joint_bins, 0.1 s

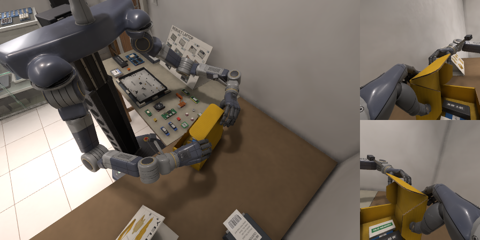R joints 38 25 -41 91 79 -61 -31, 527 -47 185, 10 70 -71, 70 46 55, 62, tips 14 8 125, 21 86 125, 4 84 125, -13 81 122, -27 83 110. L joints 44 50 -54 63 113 -75 -53, 552 127 184, -11 -70 -71, -53 65 -55, 69, tips 14 -4 124, 21 -88 126, 4 -88 125, -13 -89 121, -27 -90 109. Torso joints 601. Base. Camera 648 -389 805, -32 53 -78, 87 50 -2

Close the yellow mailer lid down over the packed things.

129 124 128 130 130 130 116 168 128 128 128 128 128 128 128 128 128 128 128 128 128 128 128 133 122 129 135 126 130 121 177 128 128 128 128 128 128 128 128 128 128 128 128 128 128 128 128 128 128 128
